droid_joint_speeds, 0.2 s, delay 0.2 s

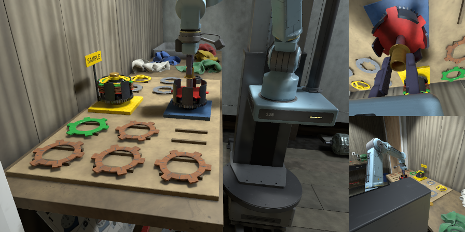R joints 18 32 -40 94 2 74 5, 422 -367 156, 0 0 -100, 100 0 0, 25. Torso joints 425. Base. Camera 1194 -283 343, -90 -15 -41, -17 99 0

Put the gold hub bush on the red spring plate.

[0.03, 0.09, 0.05, 0.10, 0.15, -0.21, 0.01, 0.72, 0.000, 0.000, 0.000, 0.00]
